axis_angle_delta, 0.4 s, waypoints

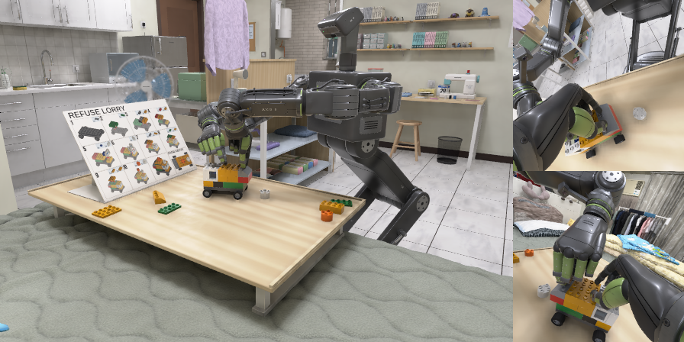R 558 73 222, -10 54 -84, 56 73 40, 4, tips 14 33 124, 16 61 126, 6 44 75, -10 41 66, -22 39 59. L 506 118 216, 1 2 -100, 62 79 2, 6, tips 15 -31 124, 15 -61 125, 6 -44 75, -10 -40 66, -22 -39 59. Base. Camera 984 1115 529, -44 -85 -29, -89 46 0

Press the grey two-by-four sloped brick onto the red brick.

right position: -0.1 0.0 -0.8; rotation: -0.68 0.71 0.15 0.6; gripper: 1.9; thumb: -0.1 -1.4 0.2; index: 0.0 0.0 0.0; middle: 0.0 0.0 0.0; ring: 0.0 0.0 -0.1; little: 0.0 0.0 0.0
left position: 0.2 0.3 -1.5; rotation: 0.88 -0.45 0.17 2.8; gripper: 1.2; thumb: 0.0 0.3 0.1; index: -0.1 -0.6 0.2; middle: 0.0 0.0 0.0; ring: 0.0 0.0 0.0; little: 0.0 0.0 -0.1
base: 0.0 0.0 0.0
